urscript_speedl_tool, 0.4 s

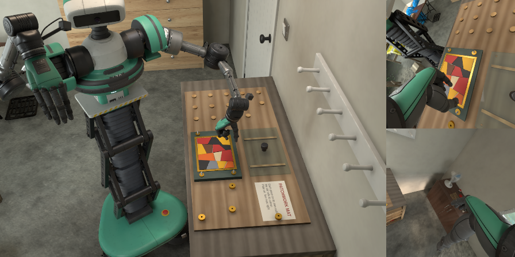R -374 629 822, 0 100 0, 54 0 -84, 96, tips 15 -12 123, 21 106 124, 4 106 125, -13 107 122, -28 104 102. L 123 1164 1251, 25 95 -17, 76 -30 -58, 19, tips 15 -23 125, 15 -71 125, 7 -43 74, -10 -41 66, -22 -39 60. Base. Camera 1319, -2 66 75, 100 4 0

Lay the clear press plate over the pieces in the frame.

speedl(in_tool([0.000, 0.000, 0.000, 0.00, 0.00, 0.00]), a=5) # right
rq_move(0) # right
set_thumb([0.000, 0.000, 0.000]) # right
set_index([0.000, 0.000, 0.000]) # right
set_middle([0.000, 0.000, 0.000]) # right
set_ring([0.000, 0.000, 0.000]) # right
set_little([0.000, 0.000, 0.000]) # right
speedl(in_tool([0.074, 0.128, 0.057, -0.04, 0.34, -2.12]), a=5) # left
rq_move(205) # left
set_thumb([0.000, 0.000, 0.000]) # left
set_index([0.000, 0.000, 0.000]) # left
set_middle([0.000, 0.000, 0.000]) # left
set_ring([0.000, 0.000, 0.000]) # left
set_little([0.000, 0.000, 0.000]) # left
set_base([0.000, 0.000, 0.000])
